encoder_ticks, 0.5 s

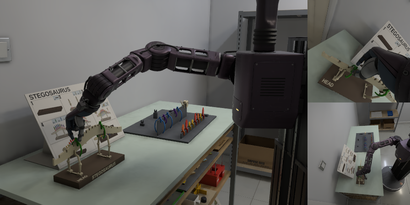R joints 101 4 -120 65 74 -68 97, 639 -2 147, 1 1 -100, 89 -46 1, 8, tips 13 25 105, 13 54 105, 6 36 61, -8 34 55, -18 33 50. Torso joints 667. Base. Camera 342 908 474, 4 -97 -22, -100 -4 0
3202,2088,683,2790,2886,1274,3151,8,13,25,105,13,54,105,6,36,61,-8,34,55,-18,33,50,667,0,0,2048

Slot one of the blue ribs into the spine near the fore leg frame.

3275,2144,686,2880,2916,1255,3146,8,12,25,105,12,55,105,6,36,63,-8,34,55,-18,33,50,666,0,0,2048
